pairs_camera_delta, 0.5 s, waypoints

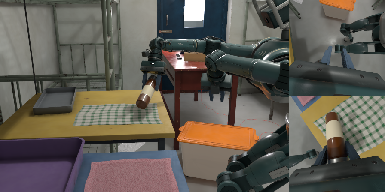R 27 -37 1279, -16 97 -17, -93 -9 34, 51. L 294 9 1143, 21 64 74, 93 9 -34, 30. Base. Camera 444, -2 -96 -29

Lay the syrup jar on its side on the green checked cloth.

R: position x=-1 y=-1 z=+1 rotation rx=-0.3 ry=+0.0 rz=+0.0 grip=-13 | L: position x=+0 y=+0 z=+0 rotation rx=+0.0 ry=+0.0 rz=-0.1 | base forward=+109 left=-11 turn_left=+7.2
